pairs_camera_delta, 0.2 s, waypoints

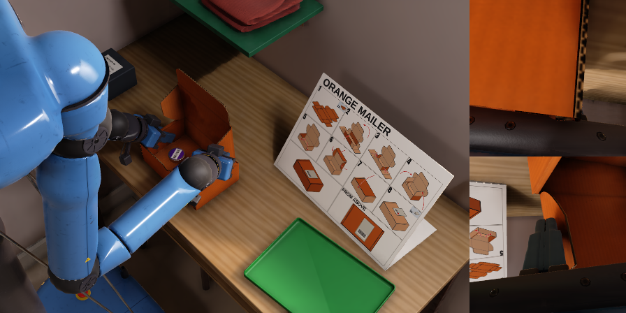R -27 4 1574, 27 -16 95, -94 -26 22, 0. L -189 -59 1769, 51 9 85, -68 -57 46, 14. Base. Camera 1381, 0 -63 -78

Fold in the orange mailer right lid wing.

R: position x=-19 y=-16 z=+13 rotation rx=+0.0 ry=+3.1 rz=+4.6 grip=+5 | L: position x=+0 y=+3 z=+6 rotation rx=+1.1 ry=-0.1 rz=-1.3 grip=-3 | base forward=+0 left=+0 turn_left=+0.0
